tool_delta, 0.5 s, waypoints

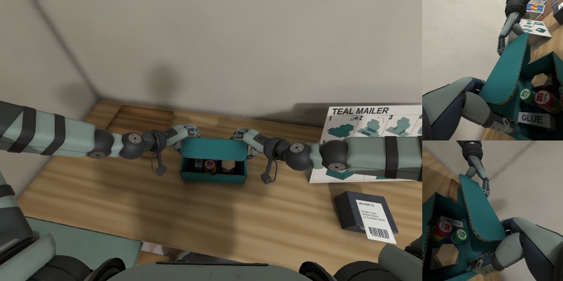R 104 490 328, -26 92 29, -61 -39 69, 72, tips 12 -3 104, 18 84 105, 3 81 105, -10 81 102. L -77 489 345, 30 92 26, -69 40 -61, 71, tips 13 3 105, 18 -81 106, 3 -81 105, -10 -81 102. Base. Head 1 54. Camera 648, 0 81 59, 100 0 0

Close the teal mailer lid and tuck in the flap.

R504492504502499500497t501501500i500495501m500500500r500500500 L504508503498500500501t500500500i500500500m500500500r500505500 B500500500
